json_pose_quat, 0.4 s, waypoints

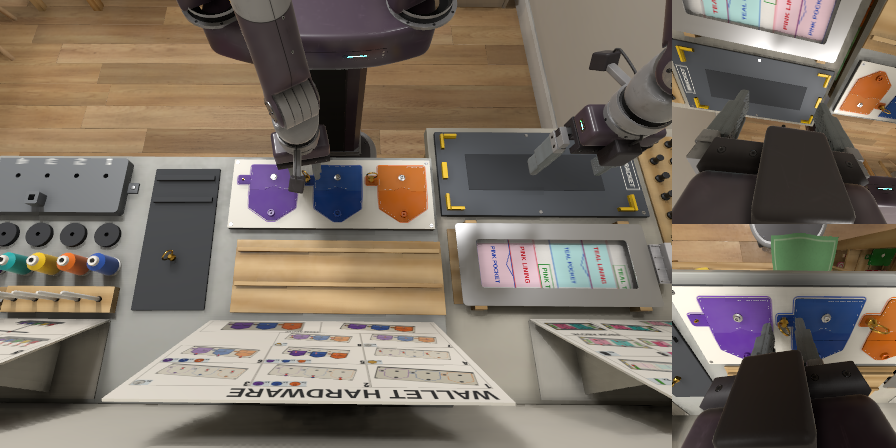R 332 -26 51, 0 0 -100, -19 98 0, 32. L 378 412 177, 0 0 -100, 0 -100 0, 94. Base. Camera 654 41 682, -32 -1 -95, -1 100 0
{"right": {"position": [0.332, -0.026, 0.051], "rotation": [0.001, 0.097, -0.995, 0.000], "gripper": 0.032}, "left": {"position": [0.378, 0.412, 0.177], "rotation": [0.001, 1.000, 0.000, -0.001], "gripper": 0.094}, "base": [0.000, 0.000, 0.000]}

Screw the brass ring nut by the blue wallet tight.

{"right": {"position": [0.332, -0.025, 0.051], "rotation": [0.001, 0.130, -0.991, -0.003], "gripper": 0.000}, "left": {"rotation": [0.000, 1.000, 0.000, -0.001]}}
